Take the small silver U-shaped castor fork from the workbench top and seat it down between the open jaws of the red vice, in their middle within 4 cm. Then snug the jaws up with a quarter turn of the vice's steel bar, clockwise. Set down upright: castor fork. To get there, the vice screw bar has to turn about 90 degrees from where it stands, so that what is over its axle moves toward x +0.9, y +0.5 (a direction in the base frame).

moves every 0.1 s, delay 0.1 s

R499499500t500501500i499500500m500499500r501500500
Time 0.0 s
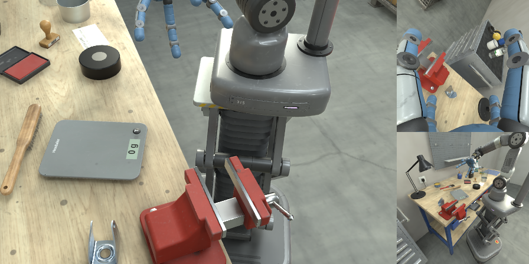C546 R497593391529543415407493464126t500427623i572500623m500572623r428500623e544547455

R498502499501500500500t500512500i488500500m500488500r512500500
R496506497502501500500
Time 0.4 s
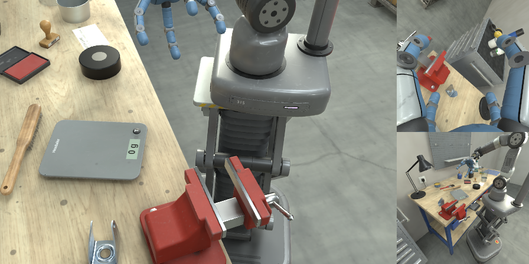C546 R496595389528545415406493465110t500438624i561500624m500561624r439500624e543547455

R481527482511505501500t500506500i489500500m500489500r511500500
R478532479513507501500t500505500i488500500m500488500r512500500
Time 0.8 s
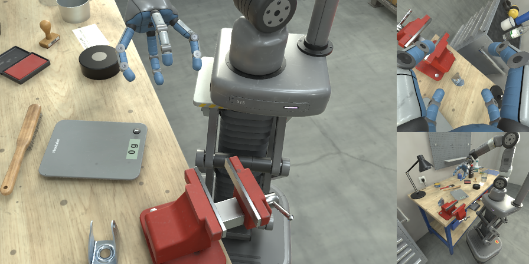C546 R487608381521560423404498472090t500446623i549500623m500549623r451500623e535547451

R476535477514507502500t500508500i488500500m500488500r512500500
R476534477514508502500t500509500i489500500m500489500r511500500
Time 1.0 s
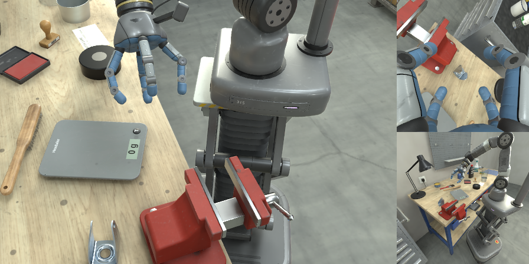C546 R481619375516570430403500478077t500451623i541500623m500541623r459500623e525549445

R476534477513508502500t500509500i495500500m500495500r505500500
R477535477513507502500t500510500i496500500m500496500r504500500
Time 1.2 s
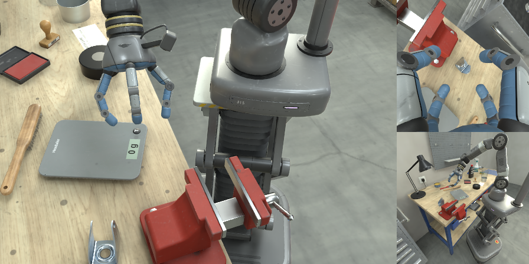C546 R475627370511577437401501483066t500456623i536500623m500536623r464500623e520551440

R477535477513507502500t500504500i493500499m500493499r507500499
R476535477513507502500t500515497i475500492m500475492r525500492
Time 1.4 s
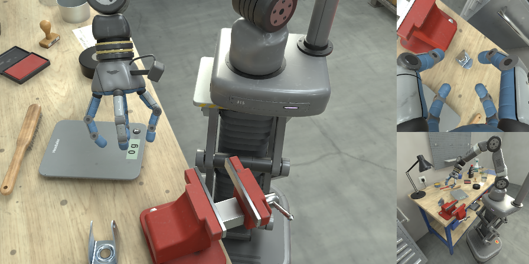C546 R470635365507583445401501488059t500461623i534500623m500534623r466500623e514555433

R478532479513507502500t500504500i498500500m500498500r502500500
R481529481511506502500t500515496i486500495m500486495r514500495
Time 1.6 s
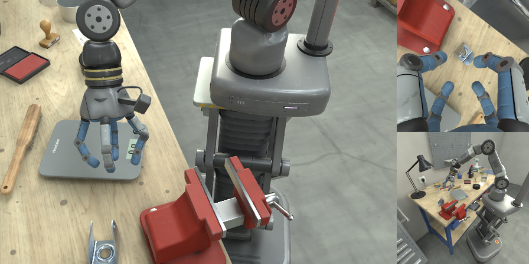C546 R465643360504589454400501493039t500468622i521500620m500521620r479500620e509560426

R485522486508505501500t500498501i512500503m500512503r488500503
R490514492505503501500i510500502m500510502r490500502
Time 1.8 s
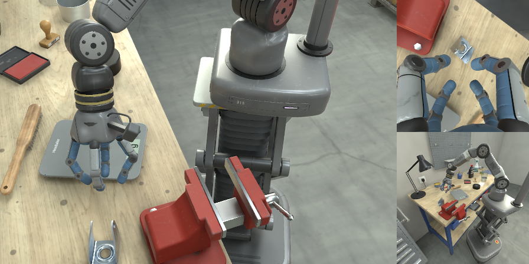C546 R462648357502591459400500496036t500472621i522500620m500522620r478500620e507563423

R496506497503502501500
R499501500t500497501
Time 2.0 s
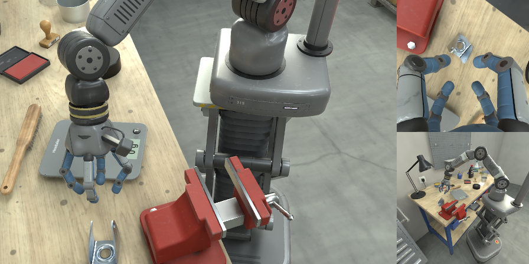C546 R460651356501593462400500498048t500468622i530500622m500530622r470500622e505566420

hold
hold
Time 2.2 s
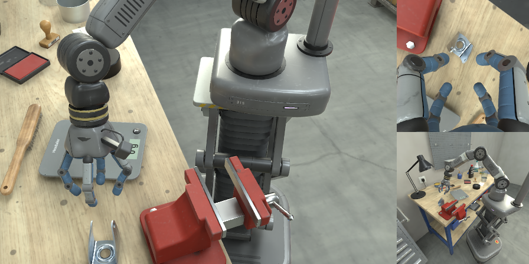C546 R460651356500593463400500499054t500466623i533500623m500533623r467500623e505567419

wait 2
R500498501
R501497502
hold
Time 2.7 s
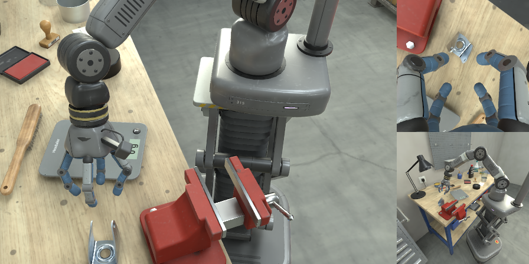C546 R460650356500593463400500499054t500466623i533500623m500533623r467500623e505567420

hold
R500500501
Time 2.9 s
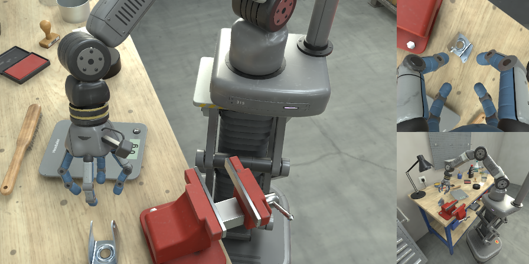C546 R460650356500593463400500499054t500466623i533500623m500533623r467500623e505567420

R500504499
R500510497
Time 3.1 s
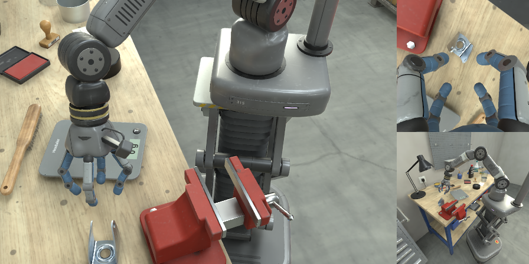C546 R460651356500593463400500499054t500466623i533500623m500533623r467500623e505567420

R501519493
R501526490
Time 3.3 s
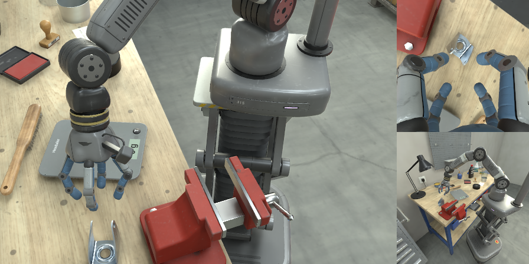C546 R460655354500593463400500499054t500466623i533500623m500533623r467500623e504569417

R500524492
R500519496
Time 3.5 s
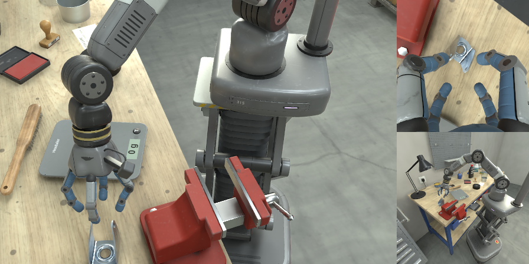C546 R460661352500593463400500499054t500466623i533500623m500533623r467500623e502573415

R501515499
R500513499
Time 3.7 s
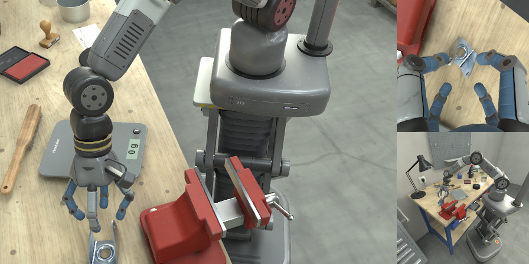C546 R460664351500593463400500499054t500466623i533500623m500533623r467500623e502574414

R500511500
R500509500
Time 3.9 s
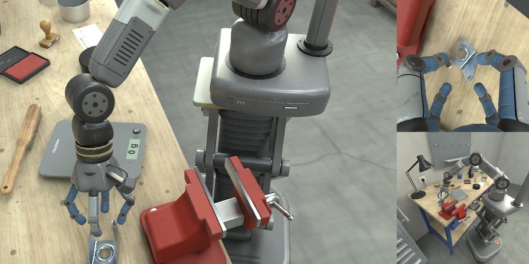C546 R460667351500593463400500499054t500466623i533500623m500533623r467500623e501575413

hold
R500500501
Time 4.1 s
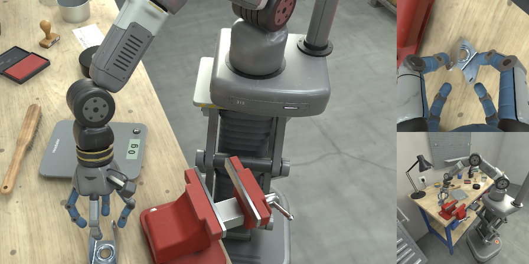C546 R460669351500593463400500499054t500466623i533500623m500533623r467500623e500577412

hold
hold
R501500501t500506500i495500500m500495500r505500500
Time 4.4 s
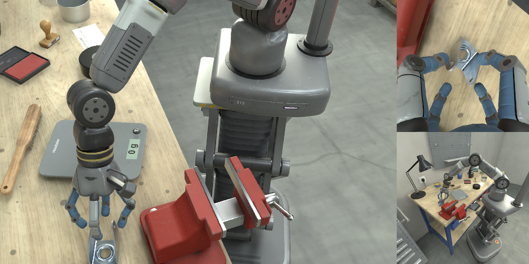C546 R460669351500593463400500499054t500466623i533500623m500533623r467500623e500577412

R501500500t500512500i489500500m500489500r511500500
R500500500t500512500i489500500m500489500r511500500
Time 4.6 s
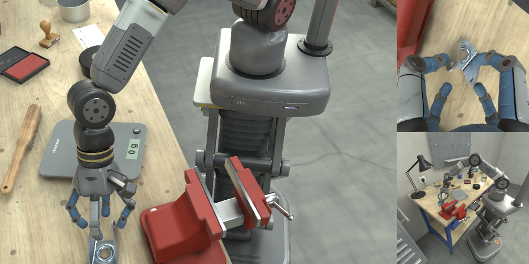C546 R461670351500593463400500499049t500469623i531500623m500531623r469500623e500577412

Rt500504499i494500499m500494499r506500499
Rt500514493i480500491m500479490r520500491
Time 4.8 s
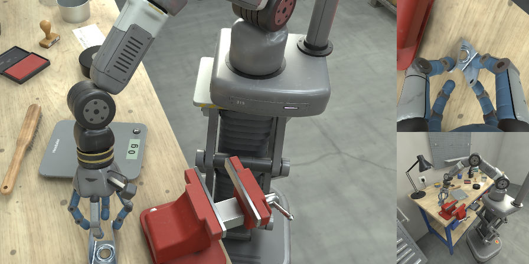C546 R460670351500593463400500499039t500475624i524500623m500527624r476500623e500577412

Rt500526484i467500478m500463476r533500478
Rt500532479i464500470m500458467r536500470
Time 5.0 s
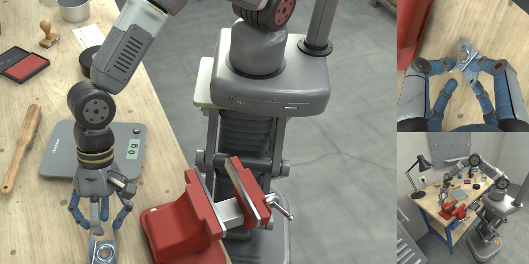C546 R460670351500593463400500499037t500475623i515500619m500525623r485500619e500577412

Ri477500481r523500481
Rt500533479i481500486m500456466r519500486
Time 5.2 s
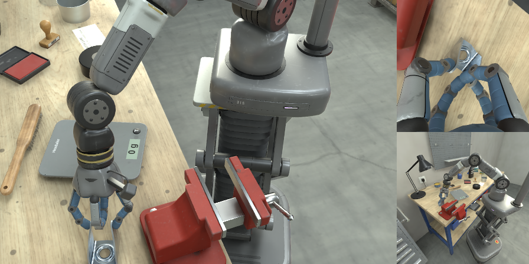C546 R460670351500593463400500499035t500477622i504500613m500525622r496500613e500577412

hold
Rt500532479
hold
R501497501t500530482i483500486m500458470r517500486
R501492501t500529482i484500487m500459471r516500487
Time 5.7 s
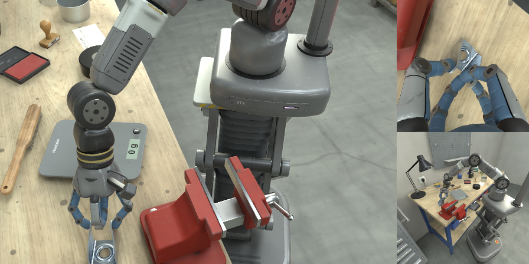C546 R460670351500593463400500499035t500477622i504500614m500525622r496500614e500577412

R502485502t500529483m500459472
R507474504500498500500t500528483i485500488r515500488
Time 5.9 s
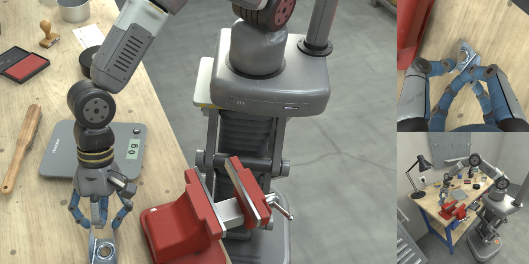C546 R461669351500593463400500499035t500477622i504500614m500525622r496500614e501576412

R513464505500497500500t500528484m500460473
R519457506500496500500i485500489r515500489
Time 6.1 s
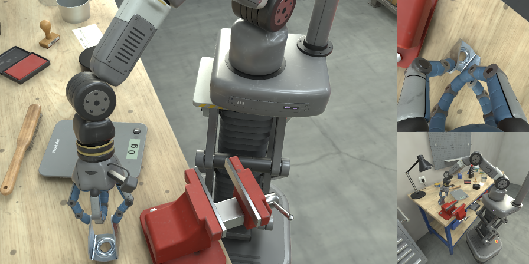C546 R462662351501593463400500497035t500477622i504500614m500525622r496500614e504571415

R523455507500495499500
R526456509500495499500
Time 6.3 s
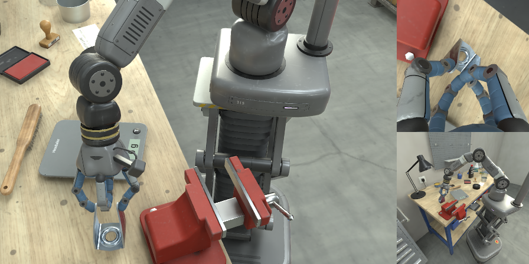C546 R467652352502593463400500494035t500477622i504500614m500525622r496500614e509565419

R529459509500495500500t500527484i486500489m500461474r514500489
R533467510500494500500
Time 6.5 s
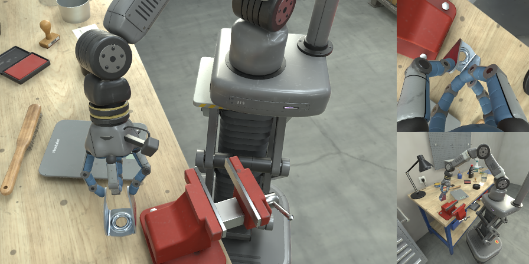C546 R473643354504593463400500490035t500477622i504500614m500525622r496500614e514559423

R537475512500493500500t500526485i487500490m500462476r513500490
R540483513500493500500
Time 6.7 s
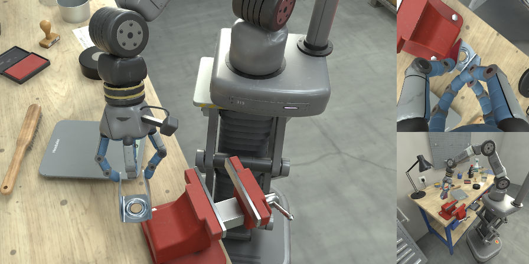C546 R479637355505593463401500487035t500477622i504500614m500525622r496500614e517557425

R542490512500492499500
R542495512500492499500
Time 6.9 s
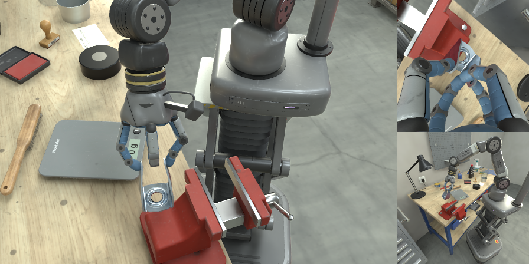C546 R490633358507593463402499480035t500477622i504500614m500525622r496500614e525552431

R541499513500493500500
R540500513500493500500
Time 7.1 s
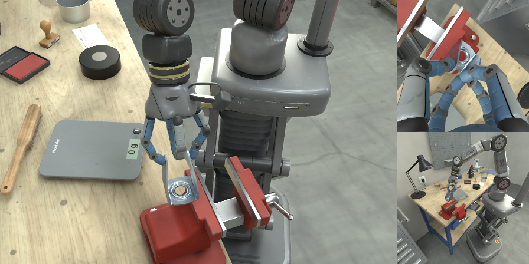C546 R497633360509593464403500475035t500477622i504500614m500525622r496500614e527551433

R537500511500493499500
R528500509500495499500
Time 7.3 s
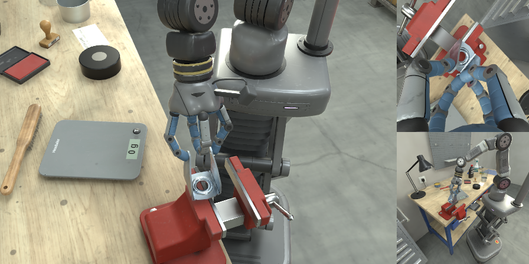C546 R508633363511593464405499469035t500477622i504500614m500525622r496500614e532549438

R518500506500497499500
R508499503
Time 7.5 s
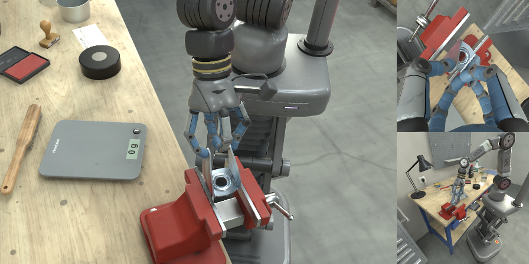C546 R514633365512593465406499466035t500477622i504500614m500525622r496500614e534548440

hold
hold
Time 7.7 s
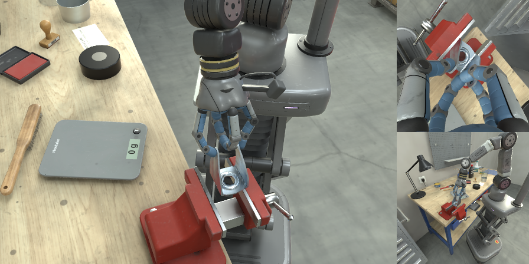C546 R515633365513593465406500465035t500477622i504500614m500525622r496500614e534548440

hold
hold
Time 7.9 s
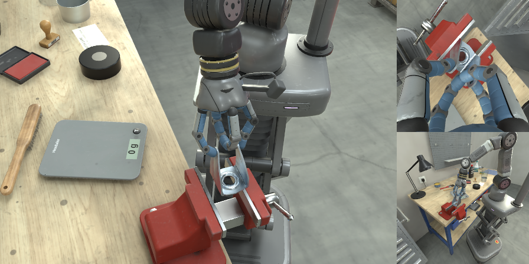C546 R515633365513593465406500465035t500477622i504500614m500525622r496500614e534548440

R499499501
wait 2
R497502498
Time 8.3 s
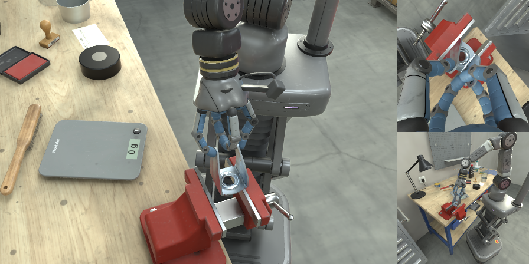C546 R515633365513593465406500465035t500477622i504500614m500525622r496500614e534548440

R496507496500501500500
R497512496
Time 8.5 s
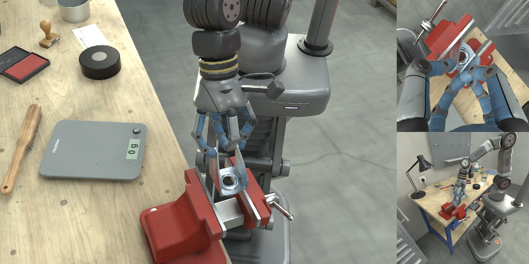C546 R514635364513593465406500466035t500477622i504500614m500525622r496500614e533549438

R498515497
R498518500500501500500
